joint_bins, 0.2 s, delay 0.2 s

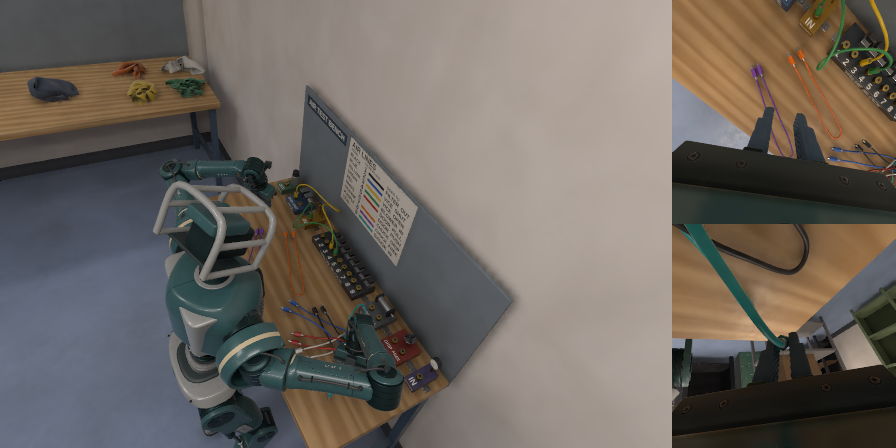R joints 100 44 -127 112 -82 96 -153, 312 -295 92, -42 -45 -78, 64 -76 10, 14. L joints 121 91 -97 132 -89 103 -112, 333 382 284, 25 14 -96, 46 -89 0, 27. Torso joints 463. Base. Camera -125 -667 1344, 43 56 -70, 86 -50 13

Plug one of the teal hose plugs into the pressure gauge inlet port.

150 151 130 140 121 121 133 0 128 128 128 128 128 128 128 62 127 128 128 128
